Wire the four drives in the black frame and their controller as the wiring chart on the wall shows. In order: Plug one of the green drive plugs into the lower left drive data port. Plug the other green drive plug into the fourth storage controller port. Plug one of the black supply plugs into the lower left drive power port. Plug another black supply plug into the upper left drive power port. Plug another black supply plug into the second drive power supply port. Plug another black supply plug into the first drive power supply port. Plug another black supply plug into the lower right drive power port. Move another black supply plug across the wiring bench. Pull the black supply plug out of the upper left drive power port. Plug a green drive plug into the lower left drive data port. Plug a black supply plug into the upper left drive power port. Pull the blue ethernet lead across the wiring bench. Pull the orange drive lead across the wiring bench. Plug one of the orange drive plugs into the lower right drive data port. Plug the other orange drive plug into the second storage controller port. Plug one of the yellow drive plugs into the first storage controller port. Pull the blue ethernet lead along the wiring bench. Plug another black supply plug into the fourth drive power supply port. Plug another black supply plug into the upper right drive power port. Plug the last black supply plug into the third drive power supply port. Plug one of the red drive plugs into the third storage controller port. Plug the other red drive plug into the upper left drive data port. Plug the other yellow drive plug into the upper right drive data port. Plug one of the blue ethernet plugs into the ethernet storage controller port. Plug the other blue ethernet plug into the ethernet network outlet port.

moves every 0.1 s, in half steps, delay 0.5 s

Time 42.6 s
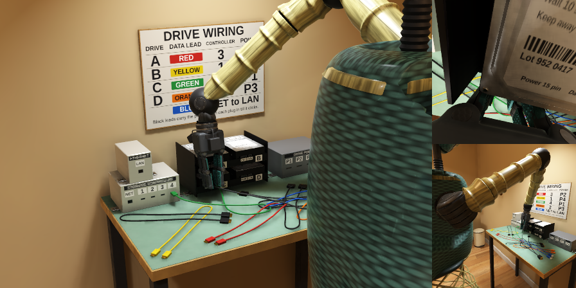C518 R491642604508598484590500543023e576507594

R504500491
hold
hold
R501500496498500499510
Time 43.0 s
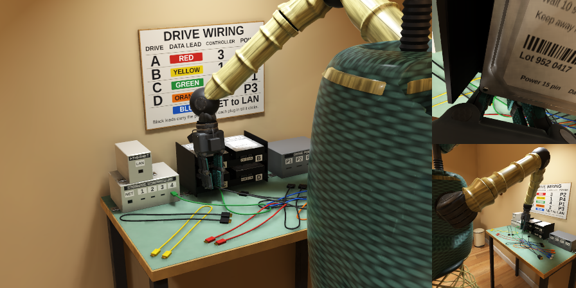C518 R491642604507599485590500543023e576507594

R501500496498500499505
R508498484
R514502471502500501500
R512510474514500507500e490466475
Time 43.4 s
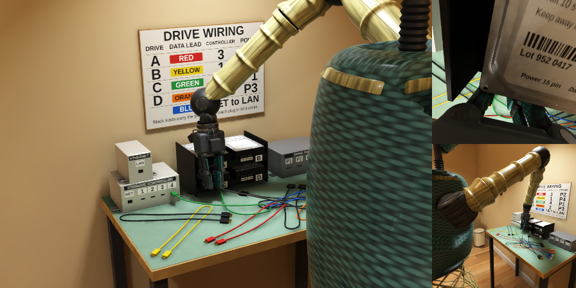C518 R491642604506599487590500543023e576505593

R503518488526500512500e472456458
R499514497521500509500e472468465
hold
hold
